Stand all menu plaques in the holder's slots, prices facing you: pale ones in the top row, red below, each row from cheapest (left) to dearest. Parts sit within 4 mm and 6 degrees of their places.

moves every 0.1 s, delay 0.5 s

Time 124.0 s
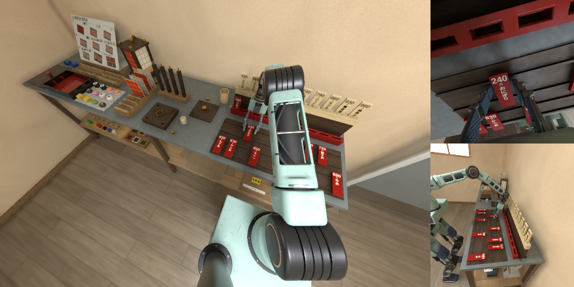C558 R554671382487594468593500462053e544561332

R500484500502500499500
R500470501505500498500
R499469502511500496500
R497476504515499493500
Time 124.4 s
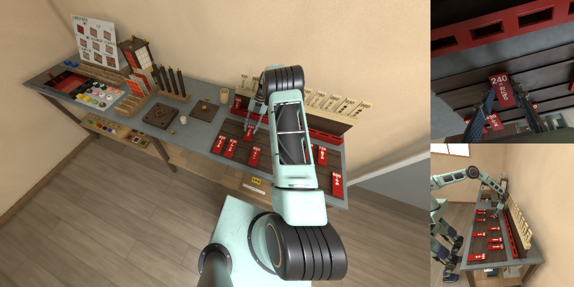C558 R554671382487594468593500462041e544561332

R496480505516497492500
R495482507517496493500e479464475
R496484509518496494500
R496485510517496494500
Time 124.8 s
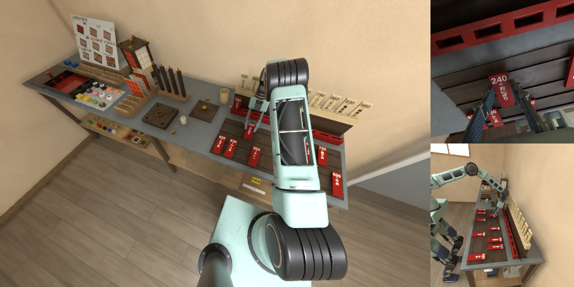C558 R554662383489596474593500462041e541548327

R496486511517495494500
R495487511517495494500
R495488511518495495500
R496488511518495495500
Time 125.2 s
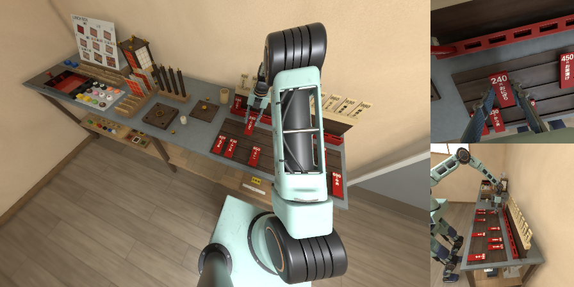C558 R553655385499600496594500465041e535534318

R497488511518495496500
R496490511518496496500
R496491511518497496500
R495492511519499497500
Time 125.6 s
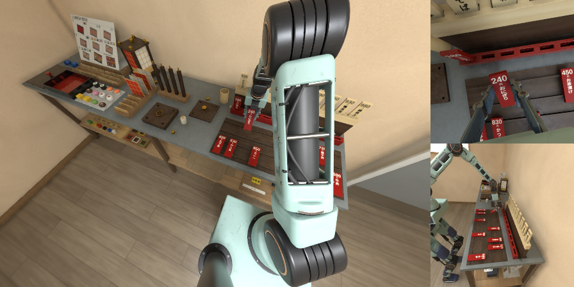C558 R551648389507597523596499472041e530524309

R496493512519500497500
R497494513519501496500
R499496516518504496500
R501498518518507496500
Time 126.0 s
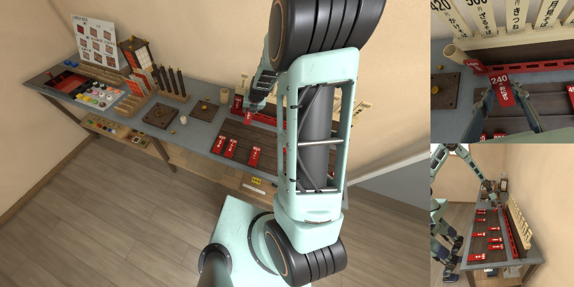C558 R549643394511586549598499479041e530518302

R504499519517508495500
R505501519516509495500
R507504521515509495500
R508507521513509495500
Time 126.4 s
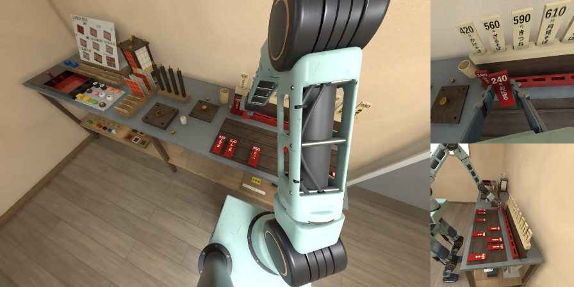C558 R547640399515568571598500479041e529518303

R505509513508505497500
R501508503
R500506499
R500505499
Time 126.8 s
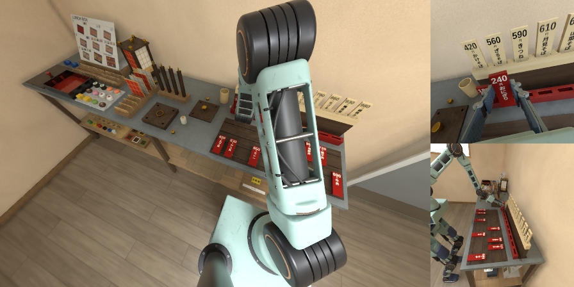C558 R549640407528547584595500468041e520529311

R500503501
R500502500
hold
hold
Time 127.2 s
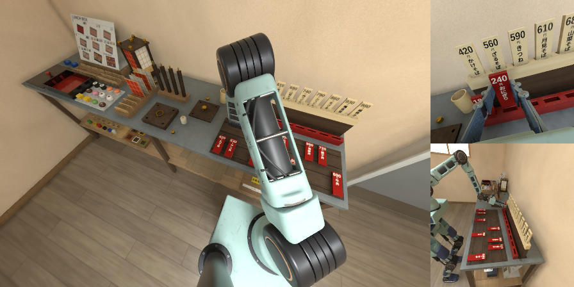C558 R551643413537534586592500460041e514540317

hold
R499501499501501500500
R499503498501502500500
R499505499
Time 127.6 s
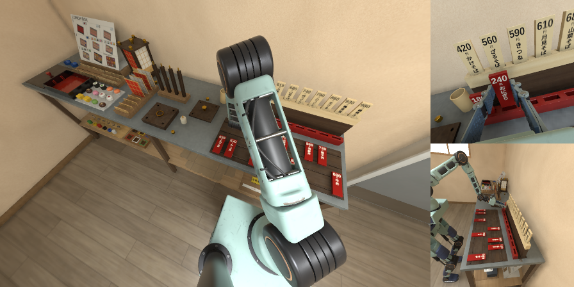C558 R551645413537535586592500461041e514541318

R500507500
R501511500
R500516499
R500519499
R500519500
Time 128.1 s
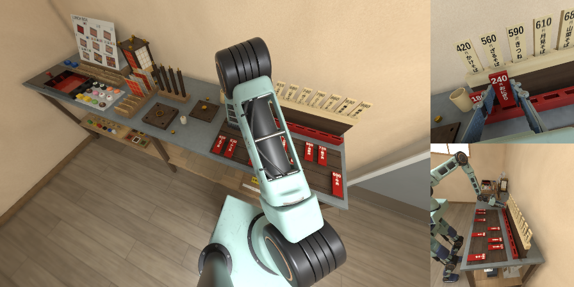C558 R551646412538534586591500459041e513542318

R500512500
hold
hold
R500501499499500500514
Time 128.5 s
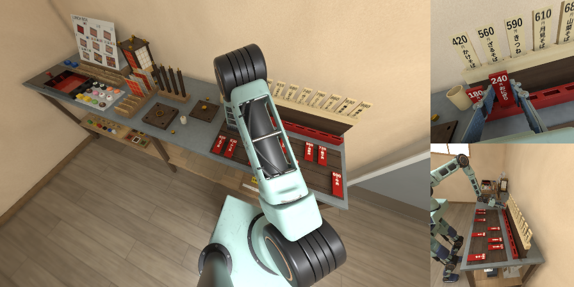C558 R551651412539534586591500459041e512548321

hold
hold
hold
hold
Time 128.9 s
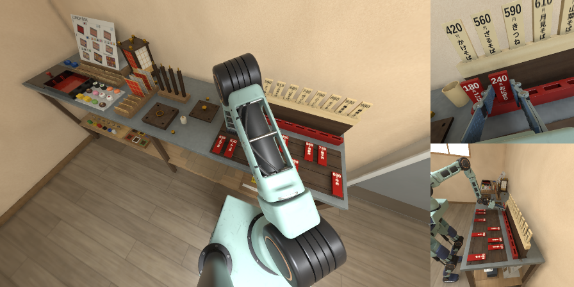C558 R551655412539533586591500459041e512550322

hold
hold
hold
R495498489496499502500
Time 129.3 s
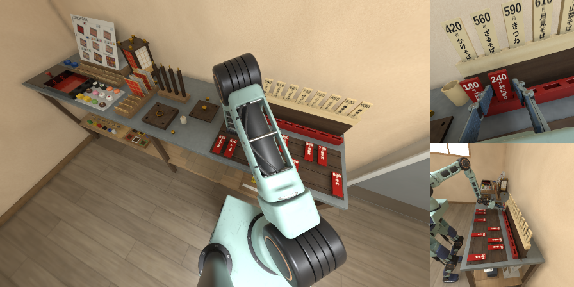C558 R551655412539534586591500459055e512550322

R491496479491498504500
R492493476487497505500
R497494477485496506500
R504494477484495506500
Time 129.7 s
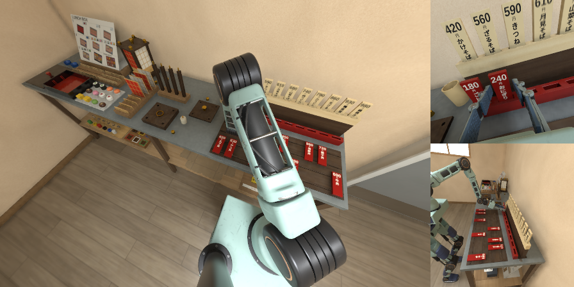C558 R551655412539534586591500459055e512550322

R511493477483495506500
R519493478483496506500
R526495479483497505500
R530496480482499505500
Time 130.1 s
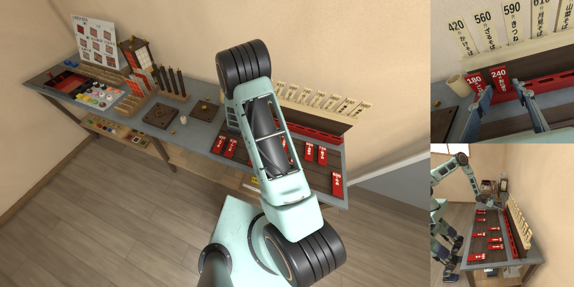C558 R548653404533549581593499462055e517536316

R531497480482500505500
R531499480483500505500
R531502480483501505500
R530503481483502506500
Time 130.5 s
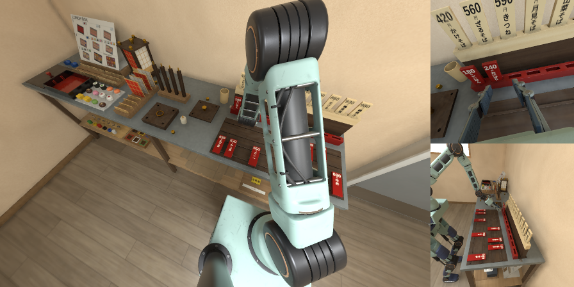C558 R554651394523570568595499469055e530522308

R530505480483502506500
R530507480483502505500
R530508480483503505500
R530508480483503506500
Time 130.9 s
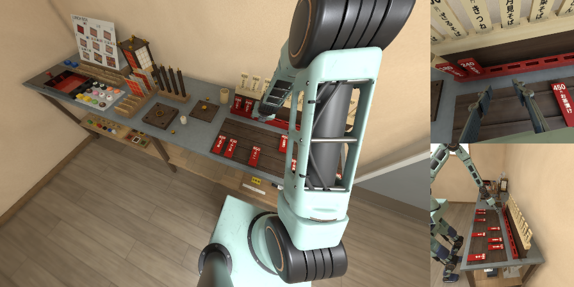C558 R566650385517585550595499469055e540518304

R530508480483502507500
R530508481483502507500
R529509482483502506500
R526509485483502506500
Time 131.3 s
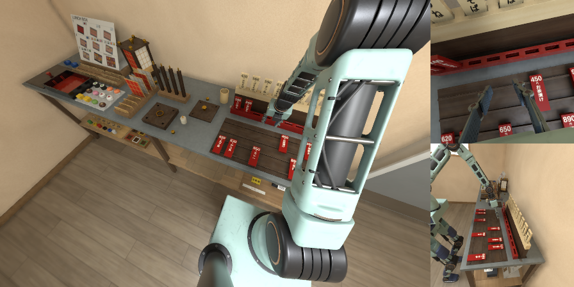C558 R579652377510596526594499467055e549519305

R521509489484501507500
R514509493484501507500
R507509497485501506500
R503506499491500504500
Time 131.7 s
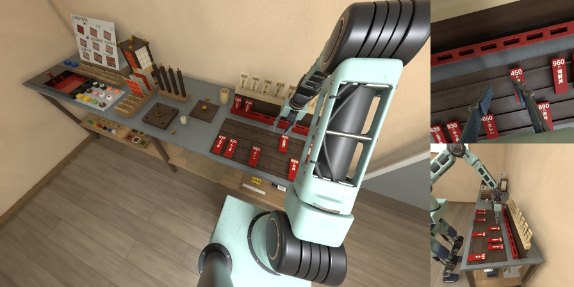C558 R592655368501600501593499464055e559527311

hold
R500499499500500500500
hold
hold
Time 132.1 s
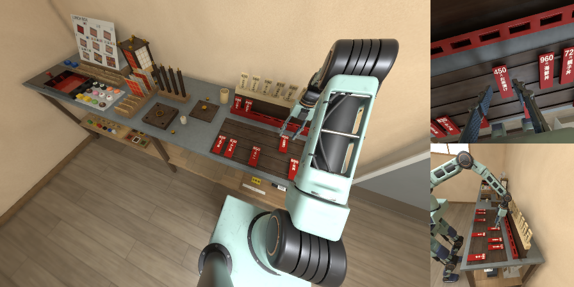C558 R601659363490597476593500462055e568542320

R498510500
R497519500
R498524501
R499521501
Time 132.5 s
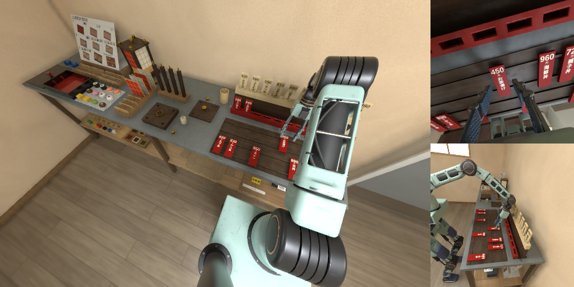C558 R602660363487594468592500462055e571549323

R500513500
hold
hold
hold
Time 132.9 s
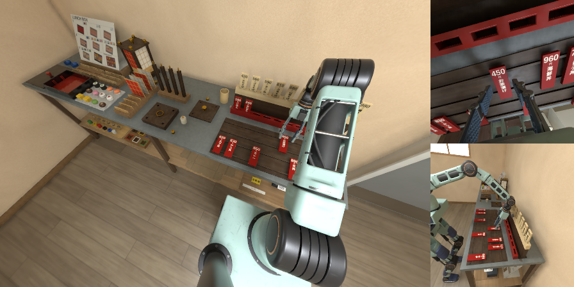C558 R601665363487594468592500462055e571551323

R500500500500500500460
R500500500500500500460
R500500500500500500460
R500500500500500500460
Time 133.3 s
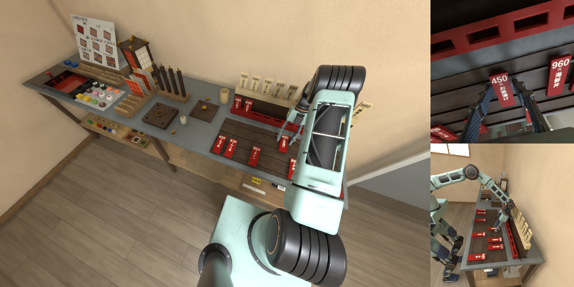C558 R601671363487594468592500462055e571555325

R500500500500500500490
R500500500500500500490
R500497500500500500490
R499484500502500499500
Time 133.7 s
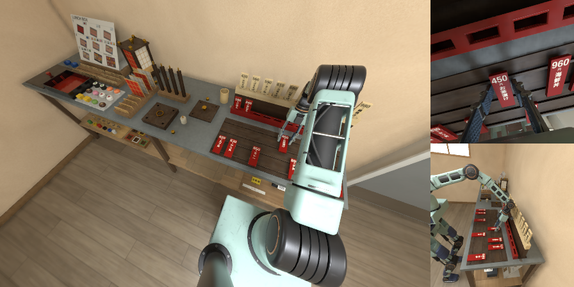C558 R601670363487594468592500462044e571555325

R498471501505500498500
R495469503510500495500
R491475506514499494500
R486480510516499493500e476458479
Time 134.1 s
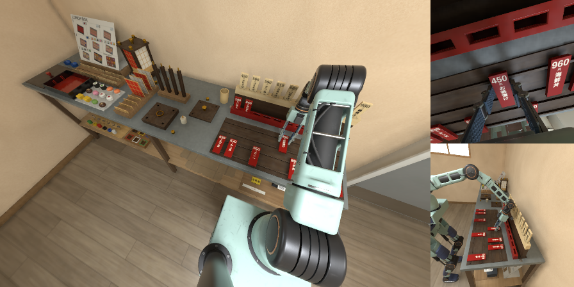C558 R601670363487594468592500462041e571555325

R482483513517498493500
R479484515517498493500
R478485517517498493500
R478486518517498494500
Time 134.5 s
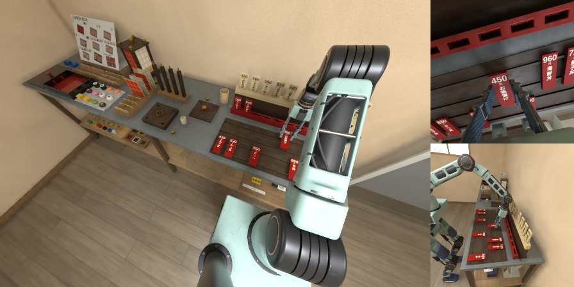C558 R600660364492597479592500462041e568543320

R478487518517497494500
R479487517517497494500
R478488518517498494500
R478489518518498495500
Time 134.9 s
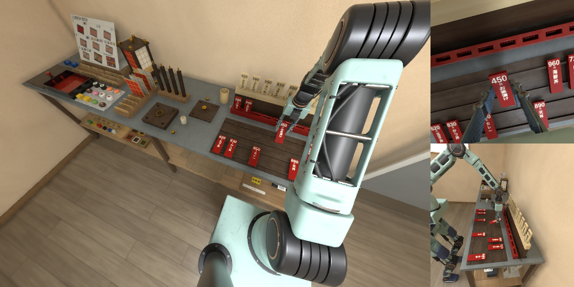C558 R592652370503600505593499464041e558526310

R478490518518498495500
R479491518518498495500
R478492518518499495500
R478493518518500495500
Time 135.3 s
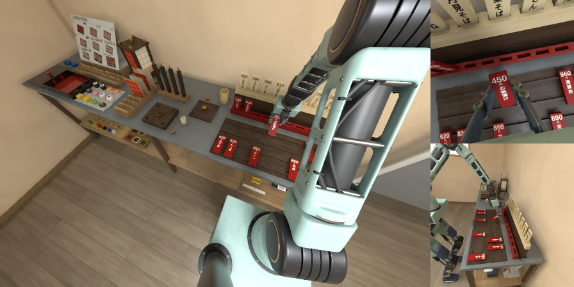C558 R582646378512594531595499468041e551517302

R479494519518501495500
R483496521518502494500
R489497523517503494500
R495499523517504494500
